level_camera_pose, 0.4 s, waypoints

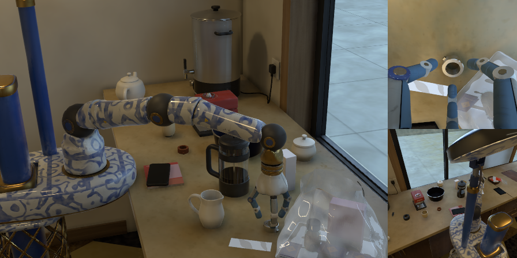R 192 836 1267, 1 100 -1, 87 -1 -49, 56, tips 0 -36 147, 31 18 146, -31 18 146. Base. Camera 877, -1 40 92, 100 4 0
R548709567501600499587499451056t500500500i500500500m500500500 B500500500

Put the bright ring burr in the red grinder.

R549714567501600500586499448056i500499500m500499500
